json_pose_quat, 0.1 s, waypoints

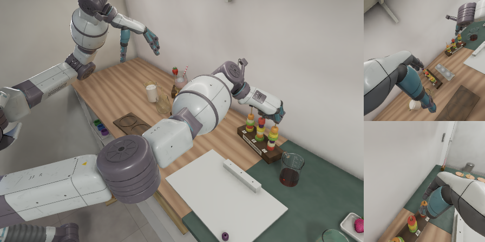R 1074 -102 195, 41 21 -89, 46 -89 1, 12, tips 21 35 153, 24 81 155, 9 54 92. L 689 273 398, 0 0 -100, -100 0 0, 119, tips 22 14 152, 30 -130 154, 6 -130 154. Base. Camera 584 -699 756, 19 78 -60, 94 -32 -11
{"right": {"position": [1.074, -0.102, 0.195], "rotation": [0.054, -0.943, -0.233, -0.232], "gripper": 0.012, "thumb": [0.021, 0.035, 0.153], "index": [0.024, 0.081, 0.155], "middle": [0.009, 0.054, 0.092]}, "left": {"position": [0.689, 0.273, 0.398], "rotation": [0.000, 0.707, -0.707, 0.000], "gripper": 0.119, "thumb": [0.022, 0.014, 0.152], "index": [0.030, -0.130, 0.154], "middle": [0.006, -0.130, 0.154]}, "base": [0.000, 0.000, 0.000]}

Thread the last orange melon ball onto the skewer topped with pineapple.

{"right": {"position": [1.082, -0.114, 0.195], "rotation": [0.076, -0.922, -0.305, -0.228], "gripper": 0.014, "thumb": [0.021, 0.034, 0.153], "index": [0.024, 0.082, 0.155], "middle": [0.009, 0.054, 0.093]}, "left": {"position": [0.689, 0.274, 0.398]}}
